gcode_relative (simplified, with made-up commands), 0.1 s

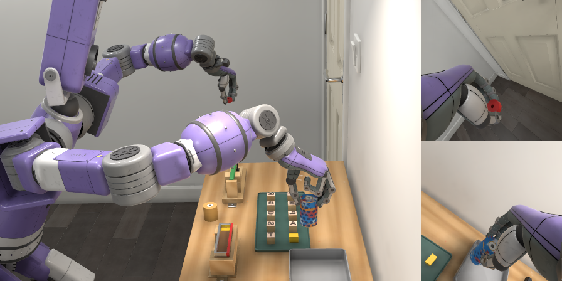R 692 -162 169, 0 0 -100, 100 3 0, 30, tips 15 23 124, 24 68 126, 6 69 126, -10 42 56. L 475 539 171, 0 0 -100, -47 -88 0, 19, tips 15 -29 124, 24 -63 125, 6 -63 126, -10 -43 56. Base. Camera 614 -1276 796, -11 91 -39, 99 8 -8

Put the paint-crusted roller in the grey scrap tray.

T1 G91 G1 X6.3 Y-13.5 Z-7.9 A-0.1 B-0.1 C-1.2 S15.4
T2 G91 G1 X0.0 Y0.0 Z0.0 A0.0 B0.0 C0.0 S4.7
